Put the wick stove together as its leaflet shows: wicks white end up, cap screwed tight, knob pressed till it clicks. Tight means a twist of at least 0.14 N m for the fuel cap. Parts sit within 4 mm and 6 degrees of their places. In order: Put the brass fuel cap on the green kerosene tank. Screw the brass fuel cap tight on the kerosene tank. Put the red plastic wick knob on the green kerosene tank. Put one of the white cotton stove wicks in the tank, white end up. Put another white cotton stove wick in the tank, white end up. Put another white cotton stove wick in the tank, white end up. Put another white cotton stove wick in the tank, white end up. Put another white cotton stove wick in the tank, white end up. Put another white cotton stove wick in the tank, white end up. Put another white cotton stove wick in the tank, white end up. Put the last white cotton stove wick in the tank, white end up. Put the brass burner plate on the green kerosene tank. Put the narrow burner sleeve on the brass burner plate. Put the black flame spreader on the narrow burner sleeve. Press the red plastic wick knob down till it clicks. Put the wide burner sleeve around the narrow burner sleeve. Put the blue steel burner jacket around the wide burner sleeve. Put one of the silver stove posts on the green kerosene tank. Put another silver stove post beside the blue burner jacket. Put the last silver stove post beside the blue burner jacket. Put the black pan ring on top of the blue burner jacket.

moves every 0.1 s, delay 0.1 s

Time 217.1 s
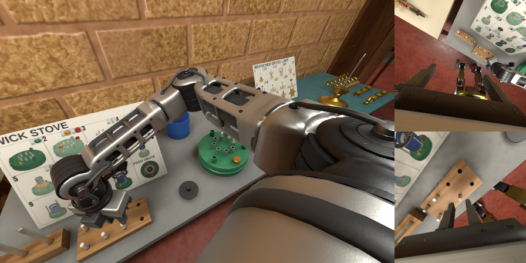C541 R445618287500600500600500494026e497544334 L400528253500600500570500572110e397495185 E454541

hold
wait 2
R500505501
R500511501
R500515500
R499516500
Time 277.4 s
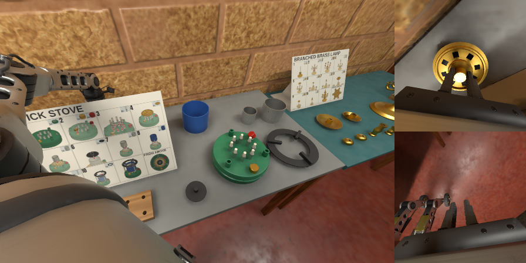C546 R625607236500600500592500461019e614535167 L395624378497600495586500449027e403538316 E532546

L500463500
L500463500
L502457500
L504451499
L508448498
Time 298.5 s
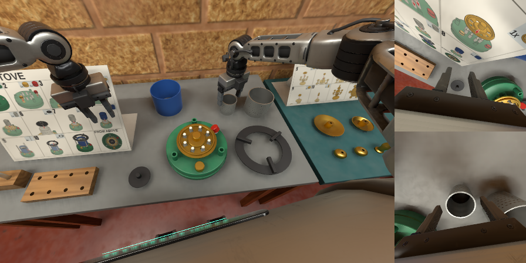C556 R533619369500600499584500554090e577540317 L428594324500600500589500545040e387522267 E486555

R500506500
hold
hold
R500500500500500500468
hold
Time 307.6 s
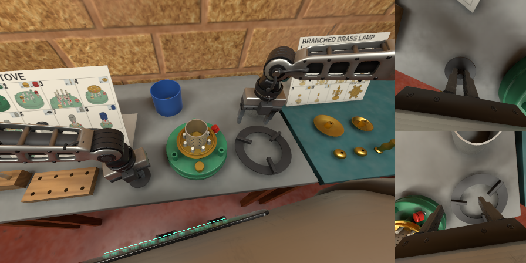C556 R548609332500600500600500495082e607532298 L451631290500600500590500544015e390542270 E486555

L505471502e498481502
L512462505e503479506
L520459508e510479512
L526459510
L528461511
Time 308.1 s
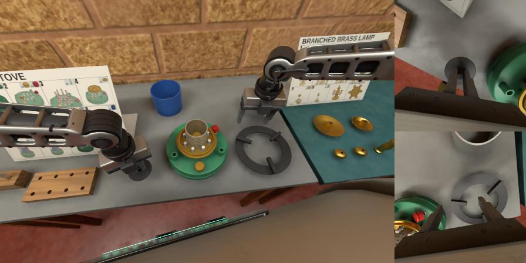C556 R548609332500600500600500495082e607532298 L456616293500600500590499544015e392533273 E486555

L529462513500499500500
L530463514
L531464515
L532466516e529481516
L534470518e533483516
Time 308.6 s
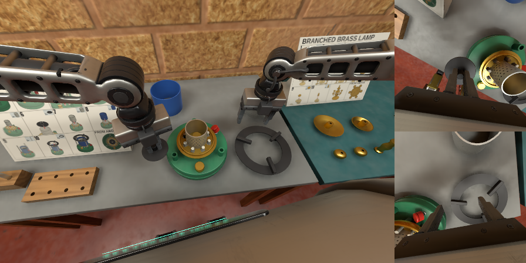C556 R548609332500600500600500495082e607532298 L474592300500600500589500545015e407521284 E486555

L537475520e536489516
L539483522e540494516
L539492523e540498514
L531501519501500500500
L520506513
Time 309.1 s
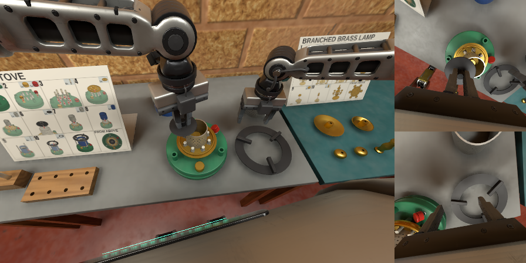C556 R547609332500600500600500495082e607532298 L494582312500600499589500545015e428518292 E486555

L509505507
L503502503
hold
hold
hold
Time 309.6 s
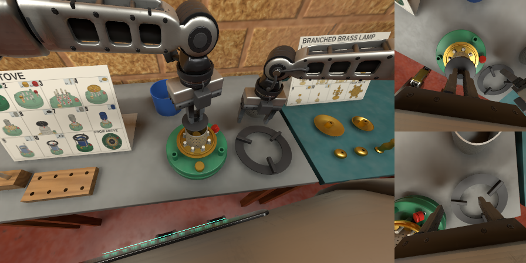C556 R548609332500600500600500495082e607532298 L498584315500600500589500545015e430519293 E486555

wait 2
L502502500
L503503499
L502505499
L500507500
L500508500
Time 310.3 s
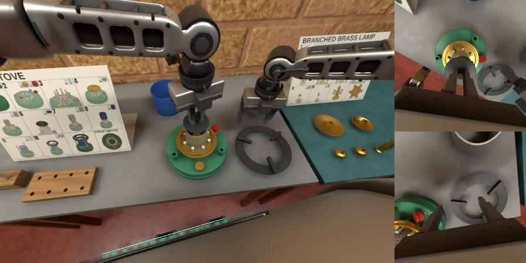C556 R548609332500600500600500495082e607532298 L499586314500600500589500545015e431520293 E486555

L500509500
L500509500
L500508500
L500507500
L500506500
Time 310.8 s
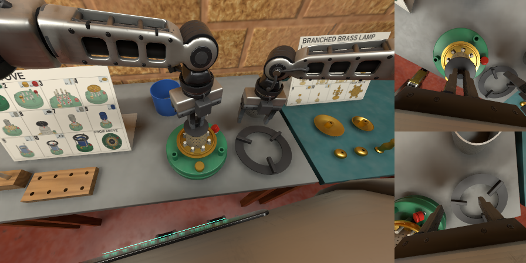C556 R548609332500600500600500495082e607532298 L499591314500600500589500545015e431522293 E486555

L500504500
hold
hold
L500501500500500500511
hold
hold
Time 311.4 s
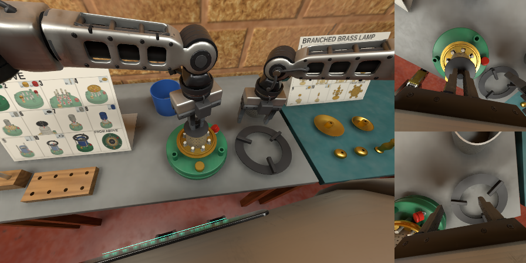C556 R548609332500600500600500495082e607532298 L499592314500600500589500545026e431523293 E486555

hold
hold
hold
R491497503499504497460 L500487500
R482494507497508494460 L497475498
R477493509496511492469 L484477490500497500500
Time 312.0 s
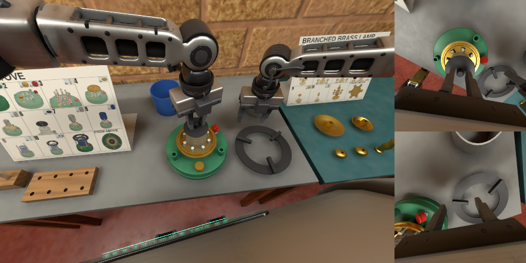C556 R543607334504600498599495489041e602531303 L499586314500600500589500545026e430521293 E486555

R475493509496514491500 L470487482500494500500e470486490
R474494507496515490500 L461499476500491500500
R474495505496514490500 L457509475499489500500
R476496503496514490500e461497519 L457517476499488500500
R477497501496514490500 L458522478500487500500
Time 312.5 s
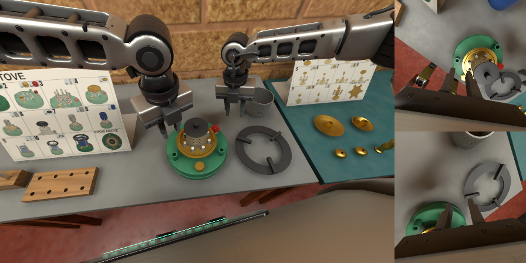C556 R530605337521597486590476464036e582530316 L478587302500600500580499560026e409519285 E486555

R478499499496514491500 L459526479500487500500
R479501497496514491500 L461529480499487500500
R480501495496514490500 L463532480499489500500
R481502493496514490500 L466532480500491500500e474514476
R482505491496514491500 L473526484500494500500
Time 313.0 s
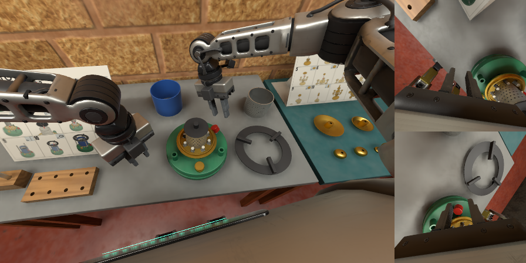C556 R518605335533590471571457445036e562533321 L457604291501600500565499576026e391527271 E486555

R484505490496513491500 L481519489
R488505491496510493500 L490510494
R492504493498507495500 L497503498
R496502496499504497500
R498501498499502499500 L500500500
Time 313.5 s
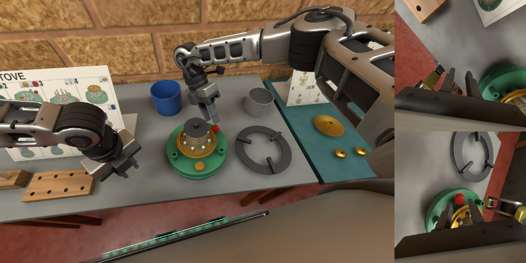C556 R512607331538584461555446437036e552537322 L452609288501600500563499577026e387529267 E486555

hold
hold
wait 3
R500503499501499498500
R500506499502499497500
R502508498
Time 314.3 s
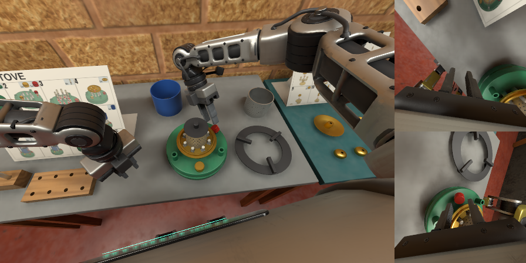C556 R512608330539583461554445436036e551537322 L452609288500600500563500577026e387529267 E486555

R505509497500500499500
R506509497
R505508497
R505507498
R504506498
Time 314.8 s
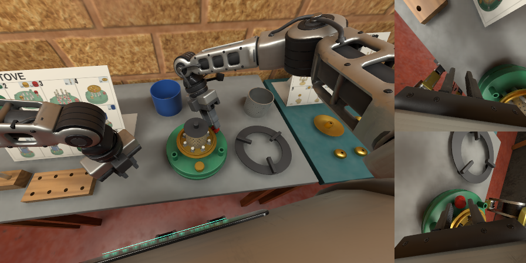C556 R514612329540583462553445436036e553539321 L452609288500600500563500577026e387529267 E486555

R503504498
R502503499
hold
hold
R500500500500500500482
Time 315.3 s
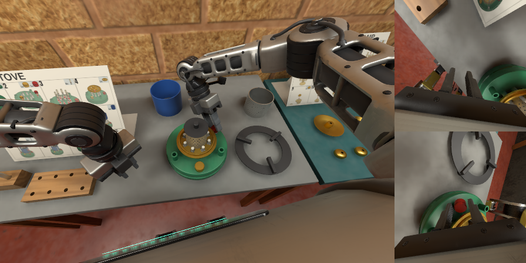C556 R516614328540583461553444436036e554540321 L452609288500600500563500577026e387529267 E486555

hold
hold
hold
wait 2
R500500500502500504500
R500500500504500508500
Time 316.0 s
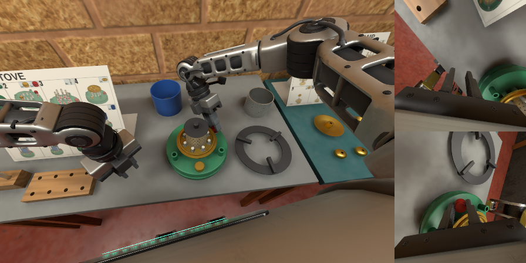C556 R516614328540583462554445436027e555540321 L452609288500600500563500577026e387529267 E486555

R500500500506500512500
R501499500507500514500
R501499500508500515500
R501498500508500515500
R501497499508500516500
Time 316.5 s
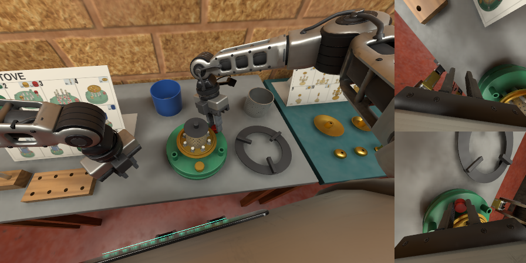C556 R516614328520594472564466431027e569537320 L452609288501600500563500577026e387529267 E486555

R501495499507500516500
R501494499507500514500
R500494500506500512500
R500494500504500509500
R501495499502500505500
